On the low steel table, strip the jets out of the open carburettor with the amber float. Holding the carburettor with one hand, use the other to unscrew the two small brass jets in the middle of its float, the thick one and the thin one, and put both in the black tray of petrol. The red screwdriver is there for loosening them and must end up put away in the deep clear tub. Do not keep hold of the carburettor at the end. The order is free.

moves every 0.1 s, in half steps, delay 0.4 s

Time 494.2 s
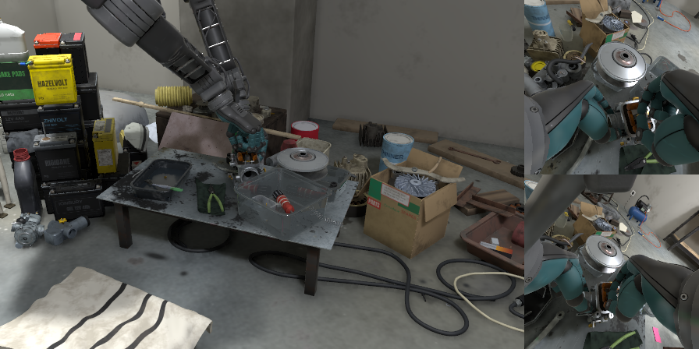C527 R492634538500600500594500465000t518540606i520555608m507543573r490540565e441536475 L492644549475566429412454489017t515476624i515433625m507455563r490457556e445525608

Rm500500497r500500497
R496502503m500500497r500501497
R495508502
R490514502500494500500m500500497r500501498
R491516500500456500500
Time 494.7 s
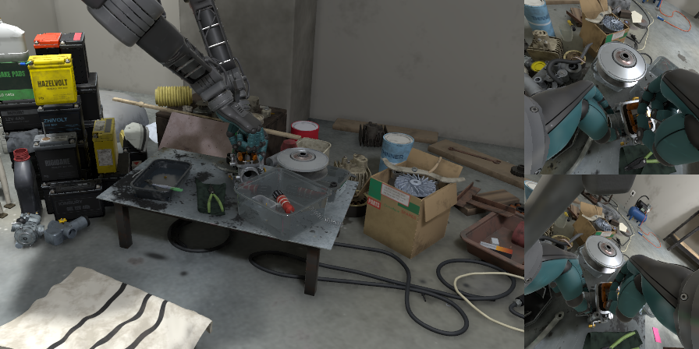C527 R492634538500600500594500465000t517540606i519554608m507543568r490540560e441536475 L492644548475566429412454489017t515476624i515433625m507455563r490457556e445525608

R493516501499414502500e528480438
R495518497499394502500m500501498r500501499e537466434
R496516496499390502500e536460449
R493516496498390504500e530460466
R491518500498388504500
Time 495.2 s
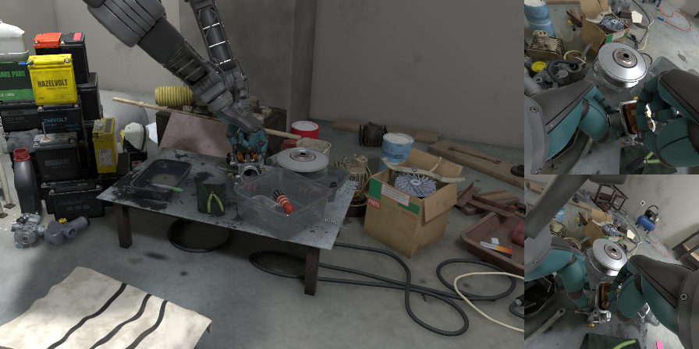C527 R492634539501600500600499496000t518540606i519554607m507543564r490541557e444534468 L492644549475566430412454489017t514476624i515433625m507455563r490457556e445525608

R489518504501388503500
R491516505502390501500
R491514505502392501500e509480585
R490514506499398502500e480524573
R488510501495432502500e476532544
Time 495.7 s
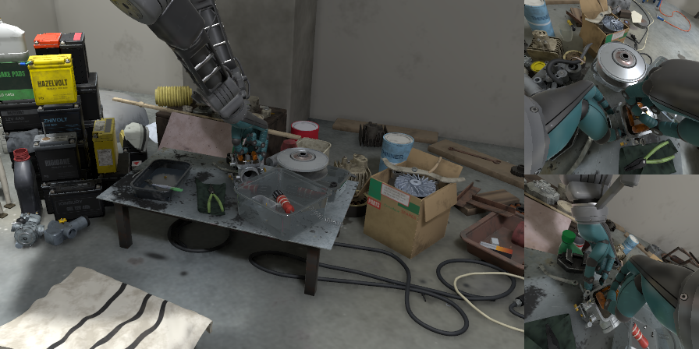C527 R494635538500600500558500582000t519540605i519554607m507544563r490542556e455520463 L492644548475566429412454489017t514477624i515433625m507455563r490457556e444525608

R492504498t500515492i503487492m500501500r500501499e489518517
R494504499499494502500t500506497i501495497m500501500r500501500
Rt500499500i500501500m500499500r500499500
Rt500496500i500503500m500499500r500499501
R495504502t500494501i499504500
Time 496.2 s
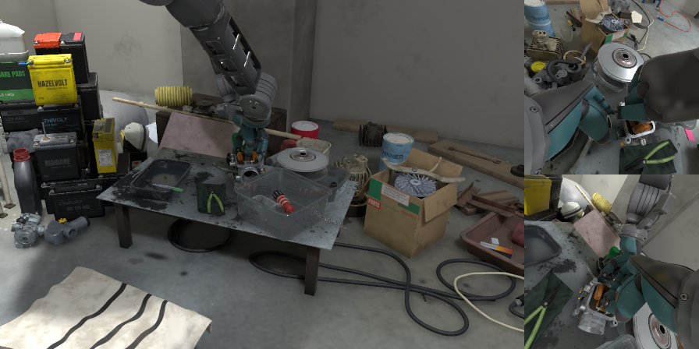C527 R494634539500600500493500600000t520540606i519554607m507544563r490543556e455519476 L492644548475566429412454489017t514476624i515433625m507455563r490457556e445525608

hold
Rt499498500i499503500m500500504r500499503
Rt499499500i500503501m500499506r500499505
R502500501498502499500t498499500m500499508r500499505
R500498500498518499500m500500506r500499506
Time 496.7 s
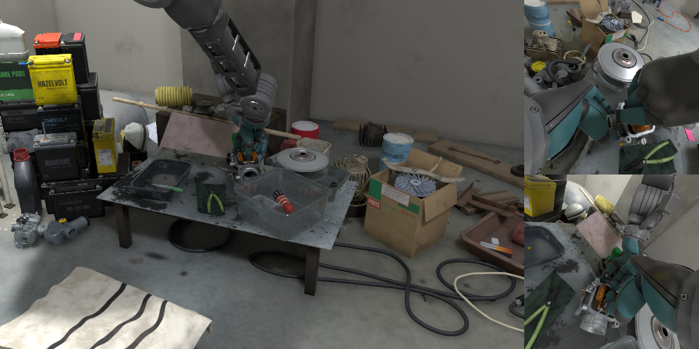C527 R493635539499600500492500600001t520535606i518558607m507544563r490542557e454520476 L492644548475566429412454489017t515476624i515433625m507455563r490457556e445525609

R500496500500538500500m499501505e513486460
R501496498500564500500
R500498500503586499500m500500502r500500501
R497500501503596499500r500500501
R496500503501598498500e488522470
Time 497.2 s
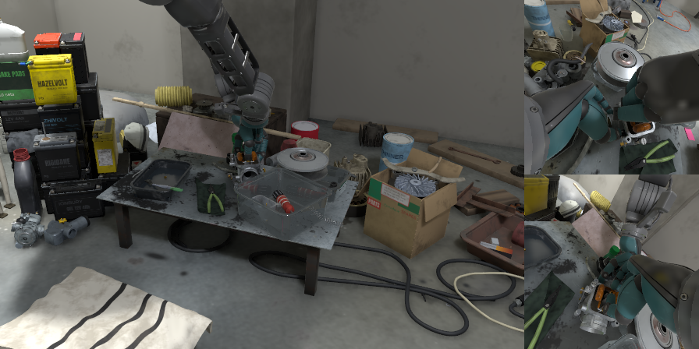C527 R493635539500600499506501600003t518534606i518561608m507543572r490540564e456518473 L492644549475566429412454489017t515476624i515433625m507455563r490457556e445525609

R497500505500600500500e464560460
R496502498497600501500e444584468
R496502494498600499500
R497502496499598497500
R499502502499598497500e461540561
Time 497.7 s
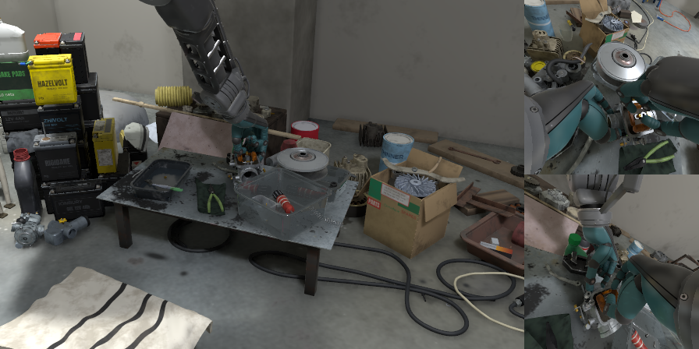C527 R493634539500600501579500561004t518533606i518561608m507543574r490540566e454521463 L492644548475566429412454489017t515476624i515433625m507455563r490457556e445525609

R498500504498596499500
R498500504498564499500
hold
hold
hold
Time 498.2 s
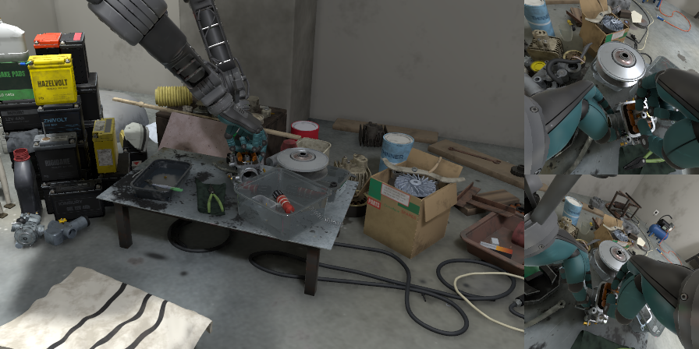C527 R492634538500600501597501476004t518533606i518561608m507543574r490540566e443535472 L492644548475566429412454489017t515476624i515433625m507455563r490457556e445525608

R502500501500500500500
R500500504
hold
hold
R500498500t500505500i500495500
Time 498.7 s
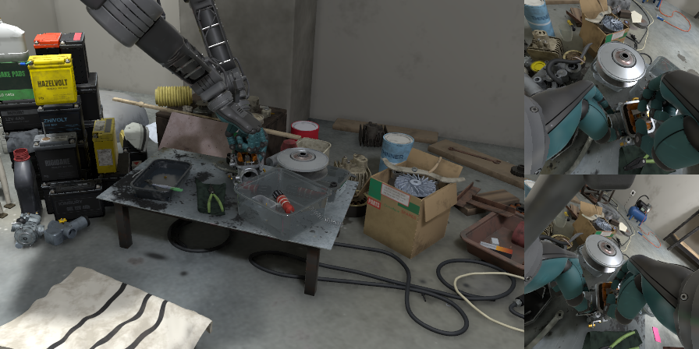C527 R492634538500600500594500465004t518533606i518561608m507543574r490540566e441536475 L492644548475566429412454489017t515476624i515433625m507455563r490457556e445525609

hold
Ri500495500
R501500503i501495500
Ri501495500
Rt500501500
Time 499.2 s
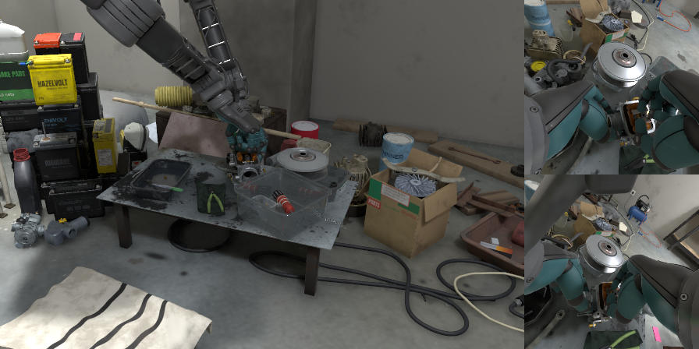C527 R492634538500600500594500465000t518537606i518557608m507543574r490540566e441536475 L492644548475566429412454489017t515476624i515433625m507455563r490457556e445525609

Rt500503500i500500499
Rt500499500i500499499
Rt500505496i501493495m500500499r500500499
Rt502512492i503486491m500500497r500500497
Rt502518488i504482487
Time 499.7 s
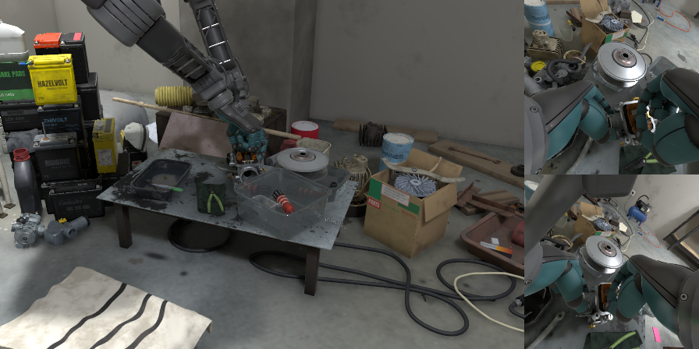C527 R492634538500600500594500465000t518539607i519553609m507543574r490540566e441536475 L492644548475566429412454489017t514476624i515433625m507455563r490457556e445525609

Rm500500497r500500497
Rt502515491i503485490m500500497r500500497
Rt501510494i502489493m500500497
Rt501508495i502491494m500500497r500500497
Rm500500497r500501497
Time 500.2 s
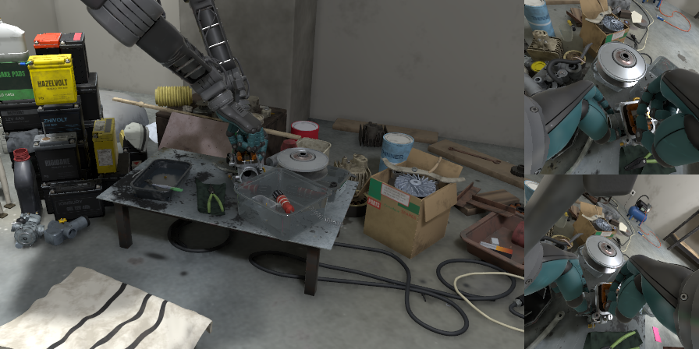C527 R492634538500600500594500465000t518539607i519553608m507543571r490540563e441536475 L492644549475566429412454489017t514476624i515433625m507455563r490457556e445525609

Rm500500497 Lt502490499i501507499
Rm500500497r500501497
hold
Rm500501498r500501498
hold
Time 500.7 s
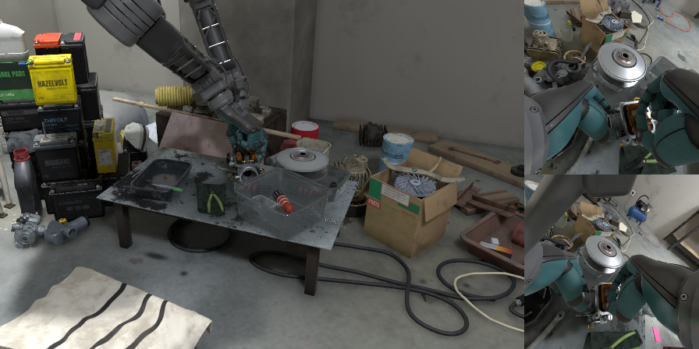C527 R492634538500600500594500465000t518539607i519553608m507544566r490541558e441536475 L492644548475566429412454489017t514476624i515433625m507455563r490457556e445525609

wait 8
R493508501
R489516499500492500500
R491516500500456500500t501510494i502490494r500501500e512492466
R494514499500416500500t501512494i502488493e530476439
R496514496499394502500t501513493i503485491e536466433
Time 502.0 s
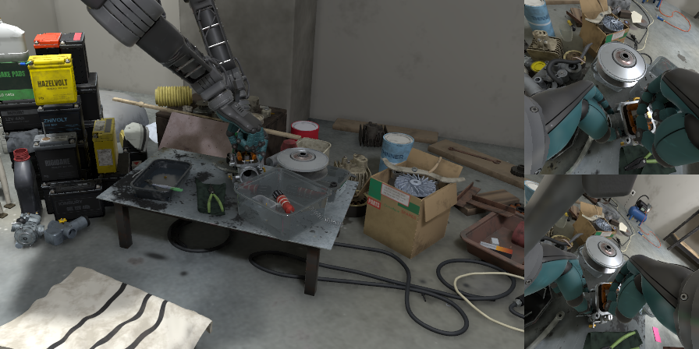C527 R492634538500600500594500465000t518539606i519553608m507545563r490542556e441536475 L492644548475566429412454489017t514476625i515433625m507455563r490457556e445525609

R496514496499390502500t501515492i503484490e536460446
R494514499499388502500t501516491i503482488e531462464 Lt503490498
R492514503499388502500i504481487
R491516505501388503500
R492514503501390503500
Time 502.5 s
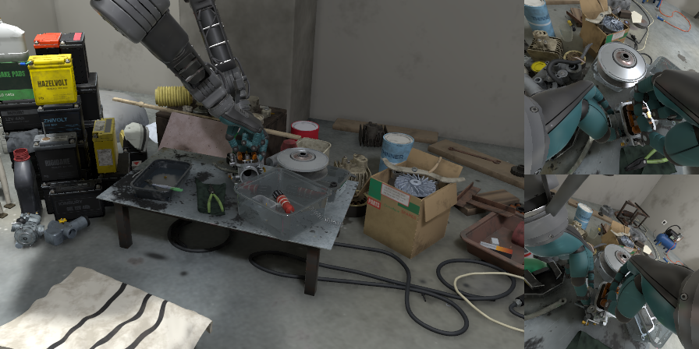C527 R493635538501600500597500525000t518539605i519554608m507545563r490543556e448529462 L492644548475566429412454489017t515476625i515433625m507455563r490457556e445525608

R494512504500392500500t502517490i504482488e510478583
R493510505500398500500e481522571
R491508500496432503500e477530542
R495504497496472503500t501515492i503486491e487518518
R496502498t500506497i501494497
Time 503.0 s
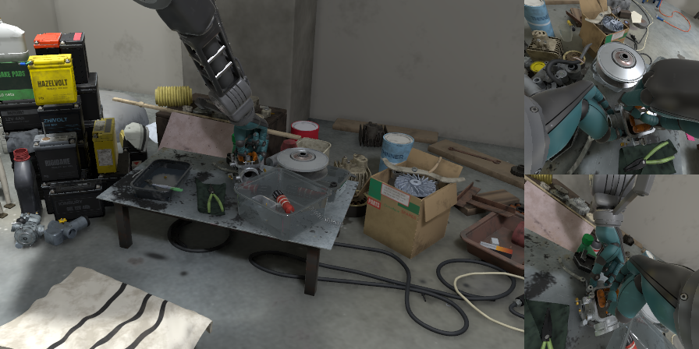C527 R494635538501600501531499595000t518538605i519553608m507545563r490543556e457516471 L493644548475566429412454489017t516476625i515433625m507455563r490457556e445525608

Rt500499500i500501500
Rt500496500i500503500
Rt500494500i500505499
Rt500495501i499504500
R501500503t499499500i499505500m500499505r500498504
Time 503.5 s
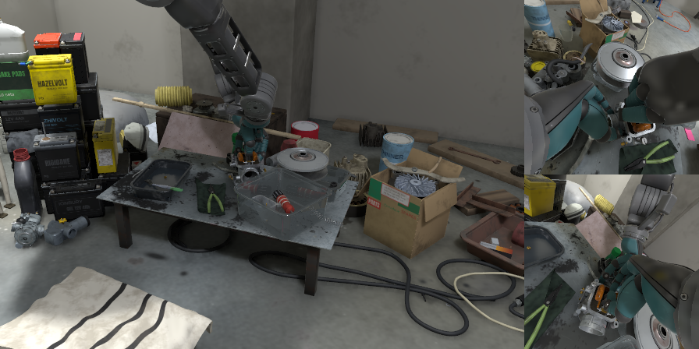C527 R493635539500600500492500600000t519539606i519553608m507545563r490543556e455519476 L492644548475566429412454489017t516476625i515433625m507455563r490457556e445525609

Rt499500500m500500506r500499505 Lt500490497
R500500500500502500500t499500500m500500506r500499505
R500498500500518500500i500501500m499500506r500499506
R500496500500538500500m500499504e513486460
R501496498500564500500m500499503r500499504
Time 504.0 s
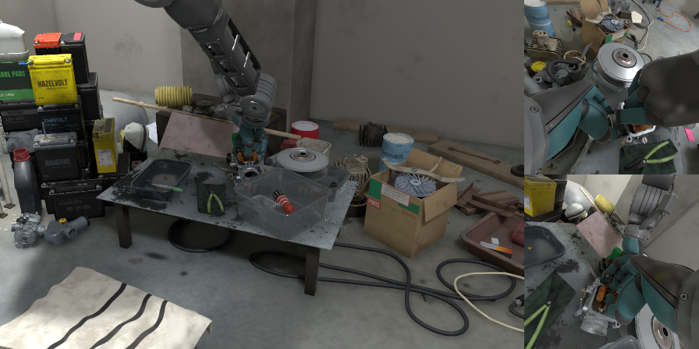C527 R493635539500600500492500600003t519534606i518559608m507544566r490542558e454520477 L492644548475566429412454489017t516476625i515433625m507455563r490457556e445525609

R501498498501586498500m500500502
R497500501501596498500
R496500503501600498500e488520470
R496500504500600500500e464560460
R496502500500598500500e444584470
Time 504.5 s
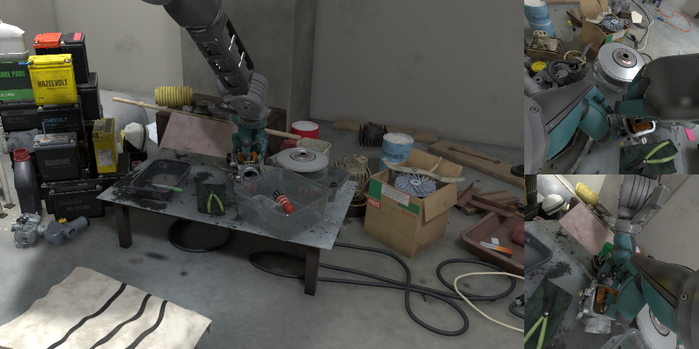C527 R493634539500600500527500596004t518533606i518561608m507543573r490540565e457516468 L492644548475566429412454489017t516476624i515433625m507455563r490457556e445525609

R498502495498598499500
R497502496498600499500 Lt500491498
R499500502498600499500
R501500503499596497500e466532573
R499500502499562497500
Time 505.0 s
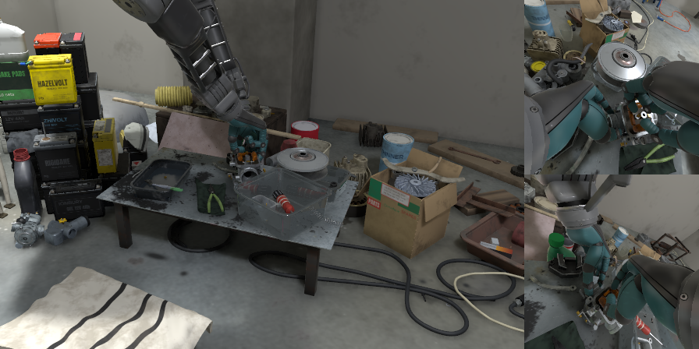C527 R492634539499600501593500538004t518533606i518561608m506543574r490540566e448529462 L492644548475566429412454489017t516476624i515433625m507455563r490457556e445525608

R499500502498524499500
hold
hold
hold
hold
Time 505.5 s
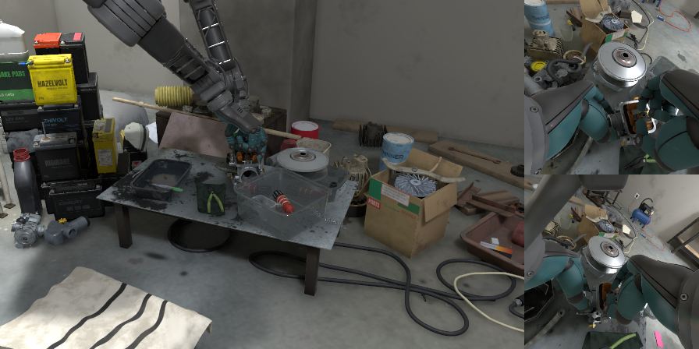C527 R491634539500600501594500466004t518533606i518561608m506543574r490540566e442536475 L492644549475566430412454489017t516476624i515433625m507455563r490457556e445525609

hold
Rt499505500i500495500
hold
Ri501495500
Ri500495500
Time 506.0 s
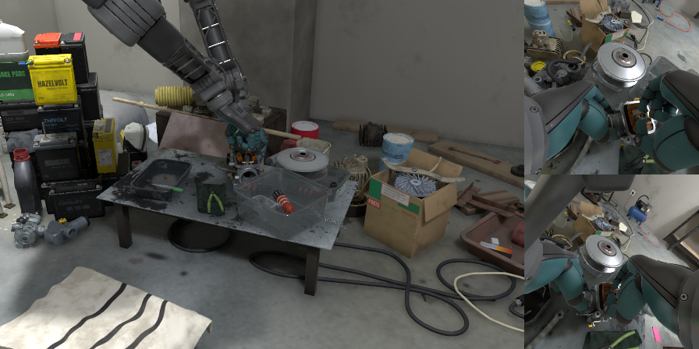C527 R492634538500600500594500465004t518533606i518561608m506543574r490540566e442536475 L492644548475566429412454489017t515476624i515433625m507455563r490457556e445525609

Ri501495500
Rt500501501i500498500
R499500502t500503500i500500499
Rt501504500i500501499
Rt500500499i500498499
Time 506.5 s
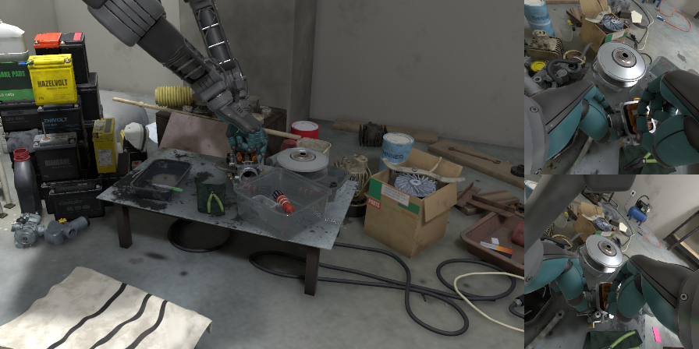C527 R492634538500600500594500465000t517538606i519555608m506543574r490540566e442536475 L492644548475566429412454489017t515476624i515433625m507455563r490457556e445525609

Rt501504497i501493497m500500499r500500499
Rt502510493i503486492m500500497r500500497
Rt503517488i504482487
Ri504483488m500500497r500500497
Rt503518488m500500497r500500497
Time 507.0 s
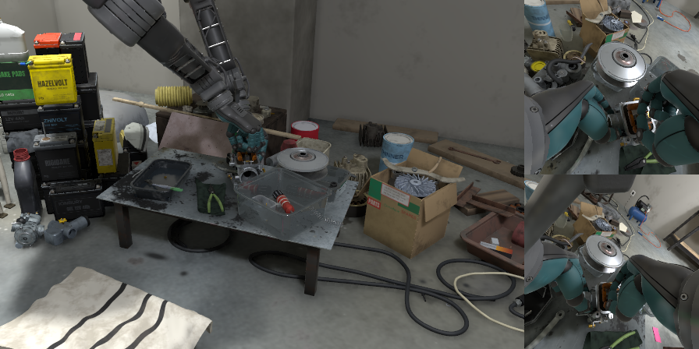C527 R492634538500600500594500465000t517540606i519554608m506543574r490540566e442536475 L492644548475566429412454489017t515476624i515433625m507455563r490457556e445525609

Ri504482487m500500497
R497502501m500500497r500500497
R495508502
R491514500500494500500m500500497r500501497
R491516500500456500500
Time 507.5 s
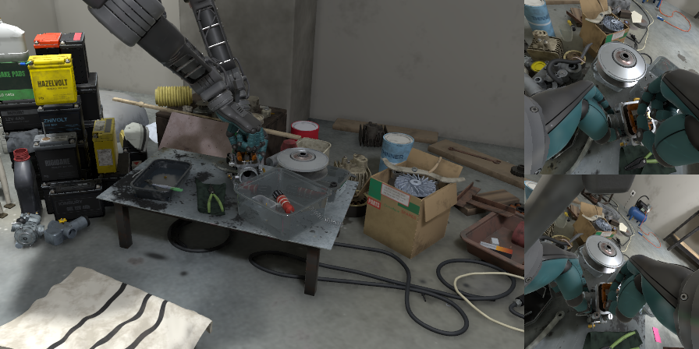C527 R492634538500600500594500465000t517540606i519554608m506544569r490540561e442536475 L492644548475566429412454489017t515476624i515433625m507455563r490457556e445525609

R493516501499414502500m500500497r500501498e526480439
R493516496499394502500e535466435
R495518497499390502500i504482488m500501498r500501499e535460448
R494518499499390502500e530462466
R492518503501388503500e532456494
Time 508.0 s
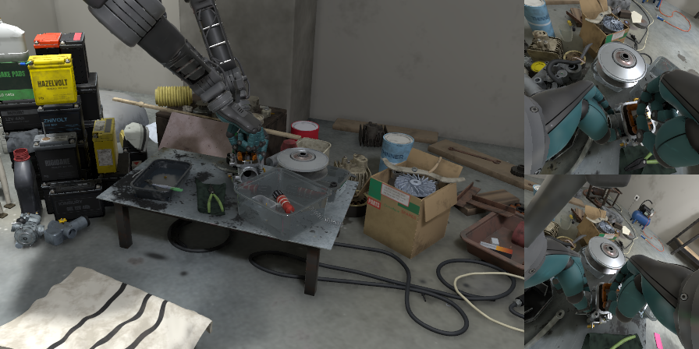C527 R492634539501600500599499486000t518539606i519554608m507544565r490541557e444534468 L492644549475566430412454489017t514476624i515433625m507455563r490457556e445525609

R489518504501388503500
R492516503499390502500
R494514504500392500500e508478587
R492514507500398500500e479524570
R491510500496432503500e475534541
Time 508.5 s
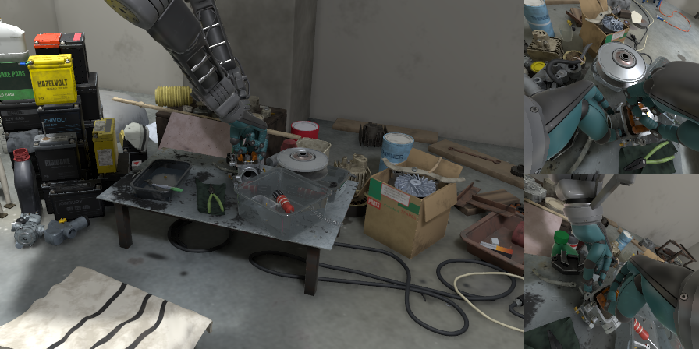C527 R493635538500600500566499575000t519539605i519553607m507545563r490542556e455520462 L492644548475566429412454489017t515476624i515433625m507455563r490457556e445525609

R495506497496472503500t501515492i503486492r500501499e484520519
R496504498t500506497i501494497r500501500
Rt500499500i500501500r500499500
Rt500497499i500503499r500499501
Rt500495500i500505500
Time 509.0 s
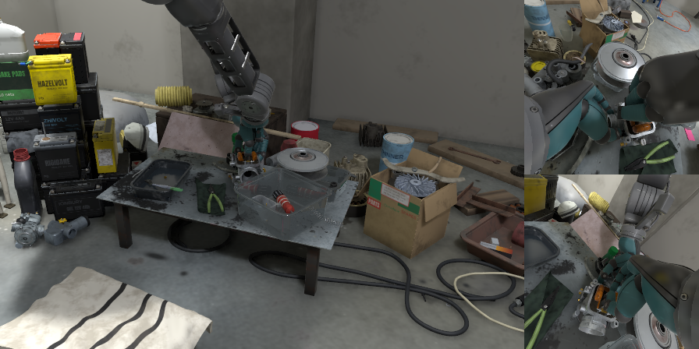C527 R493634539500600501493499600000t520539606i519553607m507545563r490542556e455519476 L492644548475566429412454489017t515476624i515433625m507455563r490457556e445525609

Ri499504500
Rt499498500i499505500m500499504r500499503
Ri499504500m500500506r500499505
R502500501498502499500t498500500m500500506r500499505
R500498500498518499500t499499501i500501501m500500506r500499506
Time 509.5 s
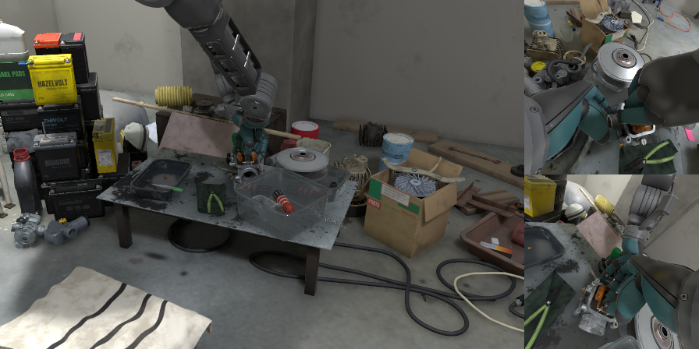C527 R493635539499600500492500600000t520535606i519556607m507545563r490542557e454520476 L492644548475566429412454489017t515476624i515433625m507455563r490457556e445525609

R500496500500538500500m500500502e511488459
R501498498500564500500m500500502
R500498500503586499500m500500502r500500502
R497498501503596499500r500500501
R497500501501600498500m500500502e491520469
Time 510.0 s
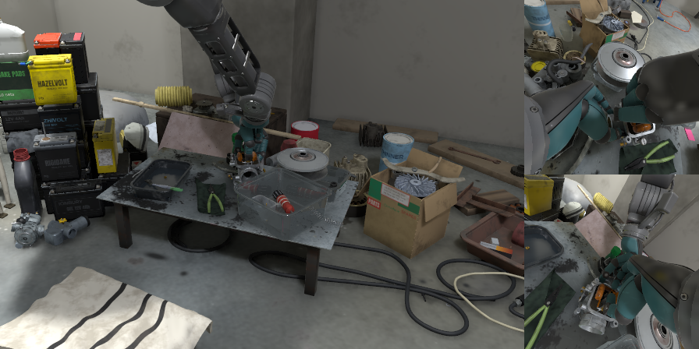C527 R493635539500600499501501600004t518534606i518561608m507544571r490540564e456518473 L492644549475566429412454489017t515476624i515433625m507455563r490457556e444525609

R496500503499600497500e464562460
R494502499497598501500e443586467
R497502496497598501500
R497502496500600500500
R499500502499600497500e464540560
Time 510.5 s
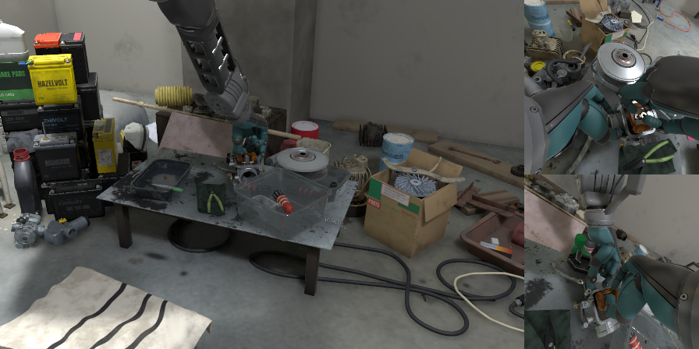C527 R493634539500600501573499568005t518533607i518561608m507544573r490540566e454521463 L492644548475566429412454489017t515476624i515433625m507455563r490457556e445525609

R499500502499596497500
R500500504499562497500
R499502502498524499500
R502500496
hold
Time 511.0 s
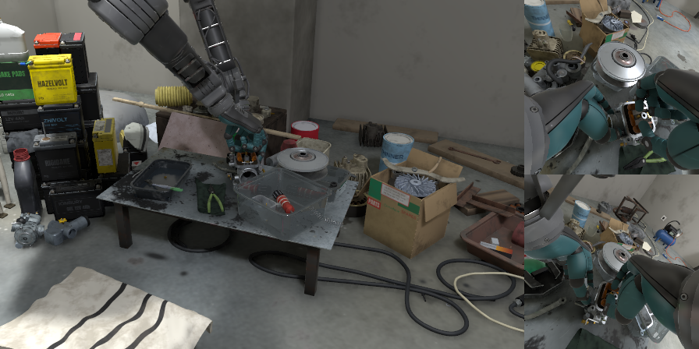C527 R492634538499600501599501484005t518533607i518561608m507544574r490540566e443535472 L492644548475566429412454489017t515476624i515433625m507455563r490457556e445525609

hold
hold
Rt499505500i500495500
hold
Ri501495500
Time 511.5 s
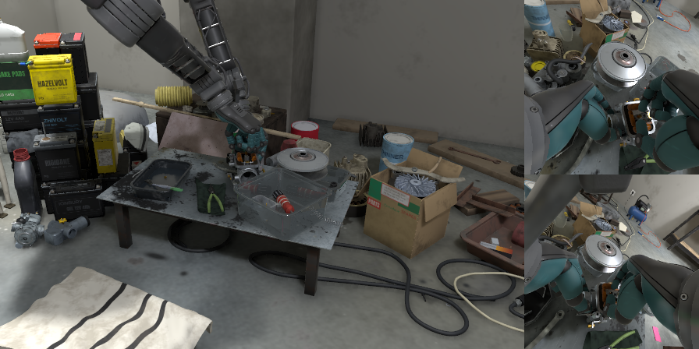C527 R492634538500600500594500465005t518533607i518561608m507544574r490540566e441536474 L492644548475566429412454489017t515476624i515433625m507455563r490457556e445525609

Ri501495500
Ri501495500
Rt500501500
Rt501504499i500500499
hold
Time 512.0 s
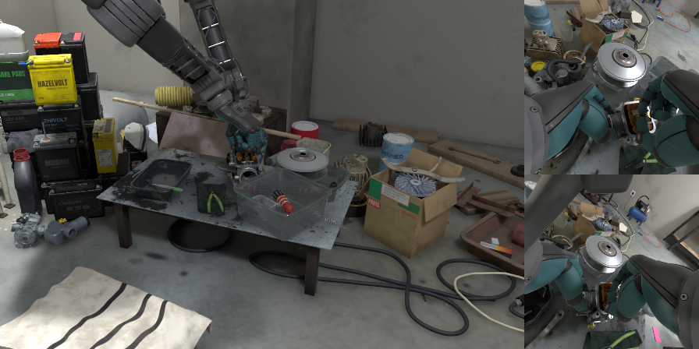C527 R492634538500600500594500465000t517538607i519556608m507544574r490540566e441536475 L492644548475566429412454489017t515476624i515433625m507455563r490457556e445525609

Rt500502499i500497498
R499500502t501507495i502489494m500500498r500500498
Rt502513491i503483489m500500497r500500497
Rt503517488i504481487m500500497
Rm500500497r500500497
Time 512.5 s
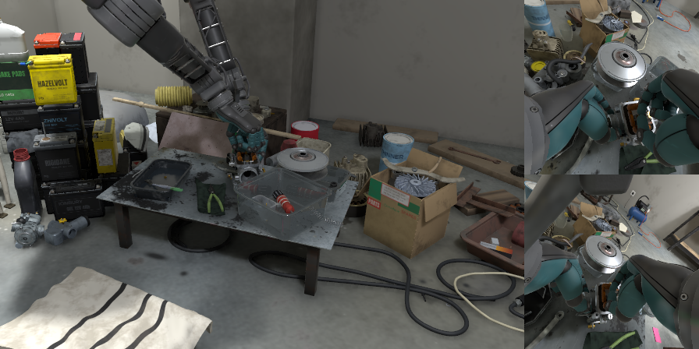C527 R492634538500600500594500465000t517540607i519555608m507544574r490540566e441536475 L492644548475566429412454489017t515476624i515433625m507455563r490457556e445525609

Rm500500497r500500497
Rt503518487i504482486m500500497
R497502501m500500497r500500497
R495508502
R491514500500496500500m500500497r500501497
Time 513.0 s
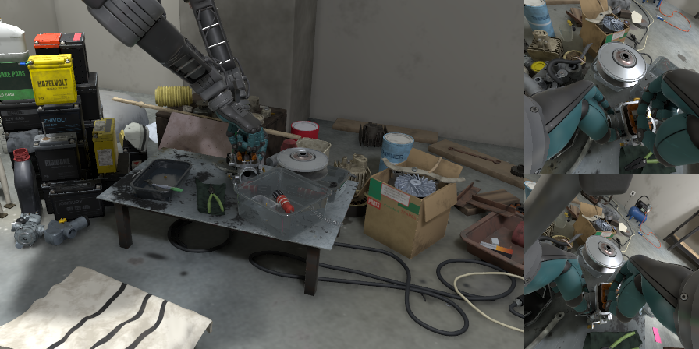C527 R492634538500600500594500465000t518539607i519553609m507544570r490540562e441536475 L492644549475566429412454489017t515476624i515433625m507455563r490457556e445525609

R491516500500460500500
R491518500499418502500e527480442
R493516496499396502500t502518488i504482487m500501498r500501499e536466435
R495516497499390502500e535460448
R494516499499390502500e531462464
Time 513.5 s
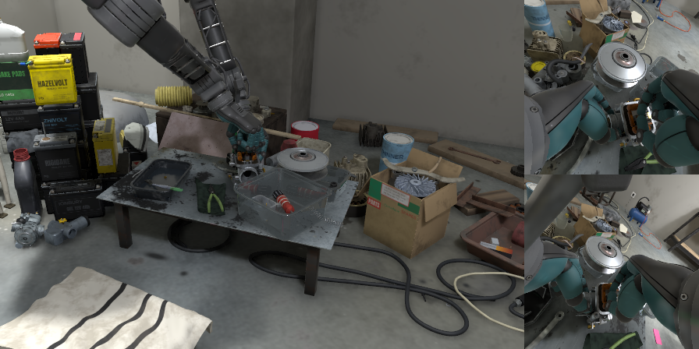C527 R492634539501600500597499476000t518539606i519553608m507544565r490541558e442536472 L492644549475566430412454489017t514476624i515433625m507455563r490457556e445525609

R492518503499388502500i504482488r499501499e533458492 Lt502491499
R489518504501388503500e539444535
R492516503501390503500
R494514504499392502500e512476584
R492514507498396499500e482522572
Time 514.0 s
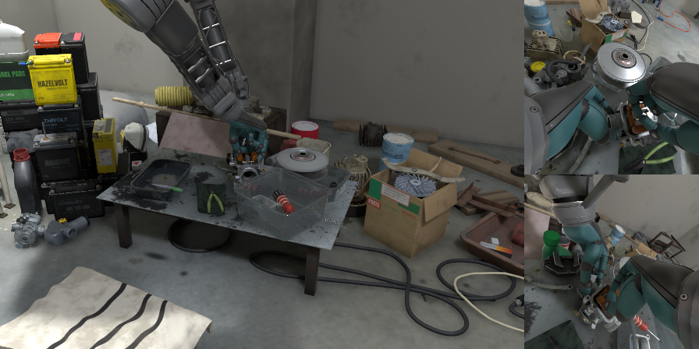C527 R493634538501600500574500567000t518538605i519553607m507545563r490542557e452524460 L492644548475566429412454489017t515477624i515433625m507455563r490457556e445525609

R491510500497428501500e475532546
R495506497496470503500t501516491i503485491e485520522
R496504500497492501500t500507496i501493496
Rt500499499i500500499
R496504500500500500500t500497500i500503499
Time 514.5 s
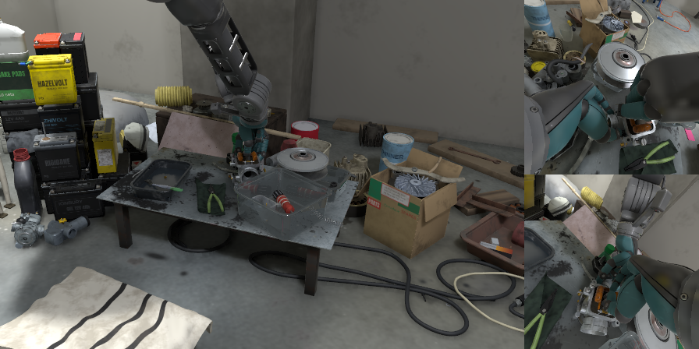C527 R493634539500600501495499600000t519538606i519552607m507545563r489543556e455518475 L492644548475566429412454489017t515476624i515433625m507455563r490457556e445525608

R497504501t500495501i500505500
hold
Rt499499500i499506501m500499504r500499503
Rt499500500m500498507r500499505
R500500500m500498508r501499505
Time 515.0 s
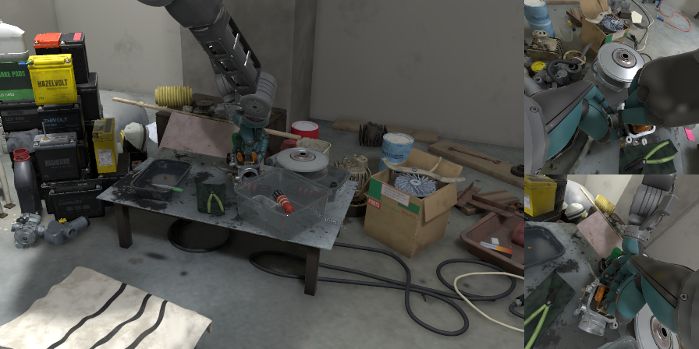C527 R493635539500600500492500600000t519536606i519555607m507545563r489543556e455519476 L492644548475566429412454489017t516476624i515433625m507455563r490457556e445525609

R500498500500516500500t499499500m499500506r501499506
R501496498500536500500m499501504e511488461
R503496499500562500500m500500502r500499504
R502498501501584498500m500500502
R499500502501596498500
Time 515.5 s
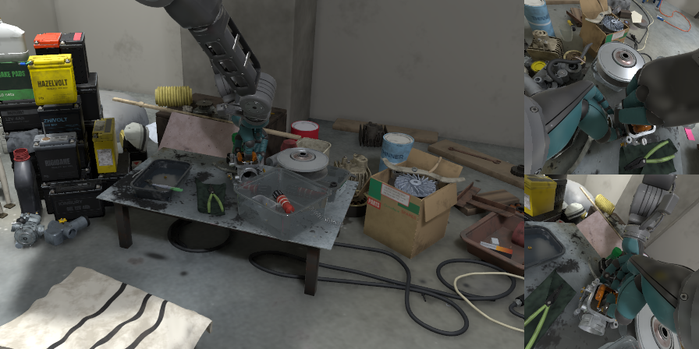C527 R493635539500600500496500600003t518534606i518561608m507543571r490541562e455519475 L492644548475566429412454489017t516476624i515433625m507455563r490457556e445525609

R497500501501600498500e491518469
R496500503501600498500e466558456
R495502497500598500500e444584464
R496502496498598499500
R497502496498600499500
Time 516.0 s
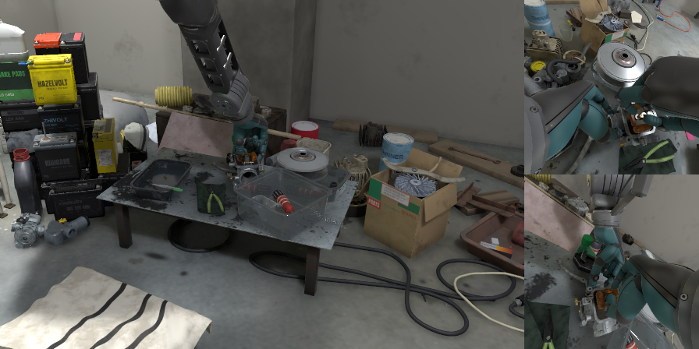C527 R493634539500600501565499576004t518533606i518561608m506543574r490540566e457517466 L492644548475566429412454489017t516477625i515433625m507455563r490457556e445525608

R501500503499600497500e463544557
R501498503499598497500
R498498504498566499500
R499500502498528499500
hold
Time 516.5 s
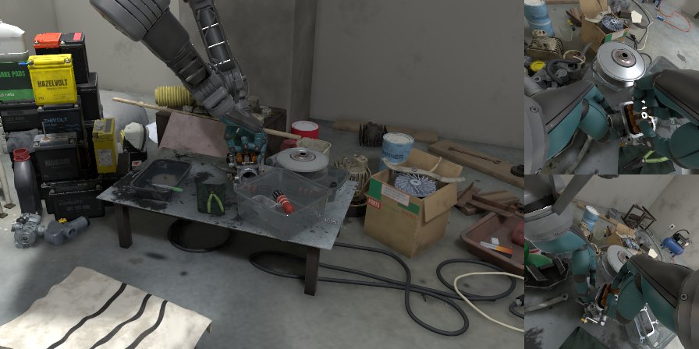C527 R492634538499600500600501494004t518533606i518561608m506543574r490540566e445533468 L492644548475566429412454489017t516477625i515433625m507455563r490457556e445525608

R502502496
hold
hold
hold
R501498503t500505500i501495500 Lt499491498i501507498
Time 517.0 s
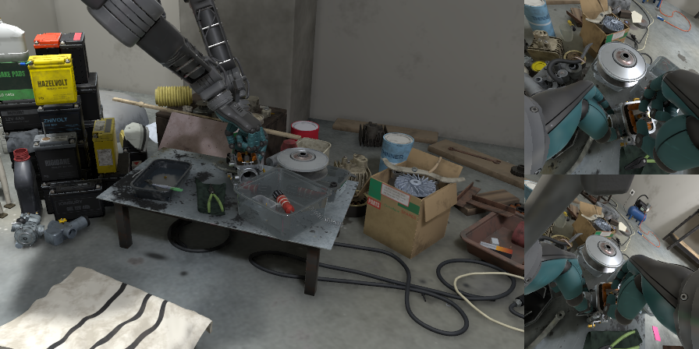C527 R492634538500600500594500465004t518533606i518561608m506543574r490540566e441536475 L492644548475566429412454489017t516477625i515433625m507455563r490457556e445525609

hold
Ri500495500
Ri500495500
Ri500495500
Rt500501500i500498500
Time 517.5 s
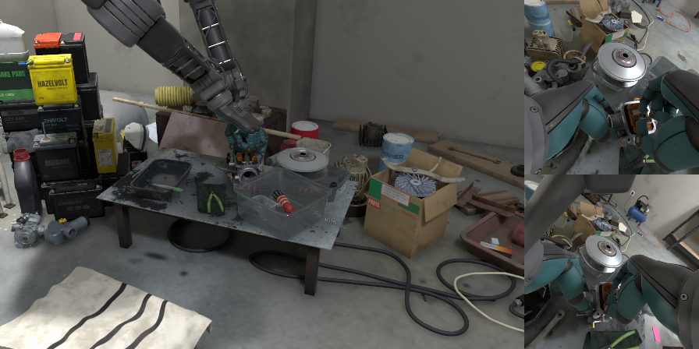C527 R492634538500600500594500465000t518536606i519557608m506543574r490540566e441536475 L492644548475566429412454489017t515477624i515433625m507455563r490457556e445525609

Rt500503500i500501499
Rt500504500
Rt500504500
Rt500502498i501495498
Rt501508494i502488494m500500497r500500498
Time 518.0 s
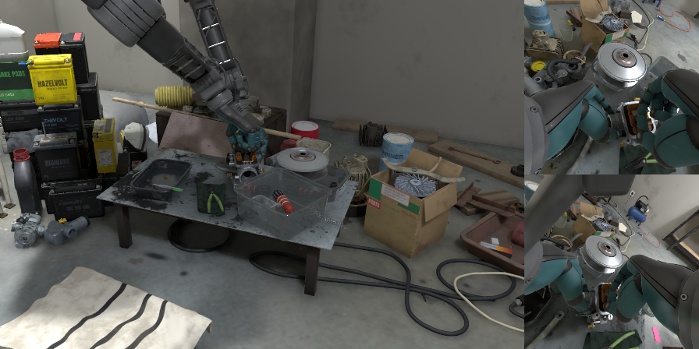C527 R492634538500600500594500465000t518539606i519554608m506543574r490540566e441536475 L492644548475566429412454489017t515476624i515433625m507455563r490457556e445525609

Rt502514489i503483489r500500497
Rt503517488i503483488m500500497
Rt502518487i502483488m500500497r500500497
Rm500500497r500500497
Rm500500497
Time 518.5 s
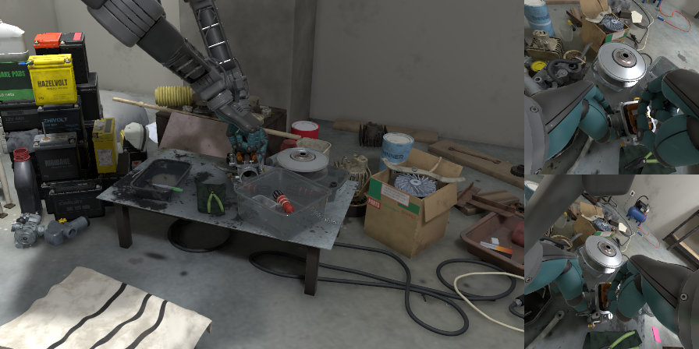C527 R492634538500600500594500465000t518540607i521554608m506543572r490540564e441536475 L492644549475566429412454489017t515476624i515433625m507455563r490457556e445525609

Rm500500497r500500497
R497502501
Rm500500497r500501497
R496502498
hold
